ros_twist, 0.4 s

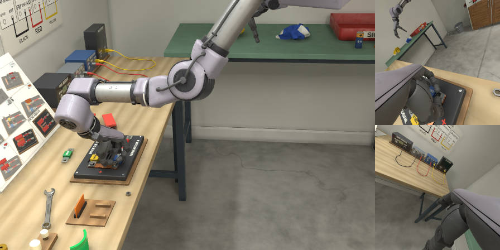R 408 -474 183, 0 0 -100, 100 0 0, 96, tips 15 -12 123, 26 105 124, 5 106 125, -16 106 122, -40 102 103. L 433 379 36, 1 1 -100, 19 98 1, 1, tips 15 -34 108, 22 -56 109, 5 -45 63, -12 -43 56, -28 -41 51. Base. Camera -303 1189 704, 46 -76 -46, -86 -50 -3

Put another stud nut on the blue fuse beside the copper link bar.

right_twist: {linear: {x: 0.000, y: 0.000, z: 0.000}, angular: {x: 0.00, y: 0.00, z: 0.00}}
right_gripper: {position: 0.096}
right_thumb: {thumb_x: 0.000, thumb_y: 0.000, thumb_z: 0.000}
right_index: {index_x: 0.000, index_y: 0.000, index_z: 0.000}
right_middle: {middle_x: 0.000, middle_y: 0.000, middle_z: 0.000}
right_ring: {ring_x: 0.000, ring_y: 0.000, ring_z: 0.000}
right_little: {little_x: 0.000, little_y: 0.000, little_z: 0.000}
left_twist: {linear: {x: -0.005, y: -0.002, z: 0.002}, angular: {x: -0.02, y: 0.00, z: -1.55}}
left_gripper: {position: 0.000}
left_thumb: {thumb_x: 0.000, thumb_y: 0.000, thumb_z: 0.000}
left_index: {index_x: 0.000, index_y: 0.000, index_z: 0.000}
left_middle: {middle_x: 0.000, middle_y: 0.000, middle_z: 0.000}
left_ring: {ring_x: 0.000, ring_y: 0.000, ring_z: 0.000}
left_little: {little_x: 0.000, little_y: 0.000, little_z: 0.000}
cmd_vel: {linear: {x: 0.000, y: 0.000}, angular: {z: 0.000}}
